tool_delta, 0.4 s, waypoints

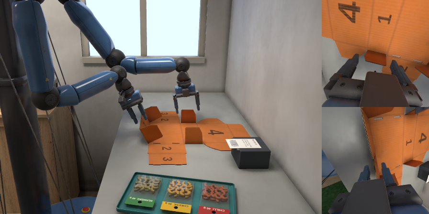R -91 488 1220, 41 91 0, 91 -41 1, 36. L 134 491 1359, 16 99 0, -99 16 -1, 94. Base. Camera 568, 0 33 94, 100 0 0

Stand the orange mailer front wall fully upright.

R500498532495500500470 L500507534500500500500 B500500500
